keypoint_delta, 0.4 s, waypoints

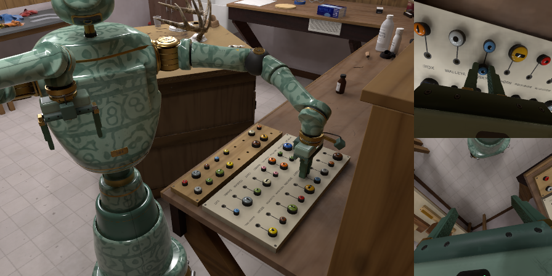R -355 462 733, 0 100 0, 89 0 45, 110. L 295 681 843, -1 100 0, -64 -1 -77, 19. Base. Camera 699, -1 54 84, 100 3 0

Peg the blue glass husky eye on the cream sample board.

R500500500 L500505500513499514488499484 B500500500
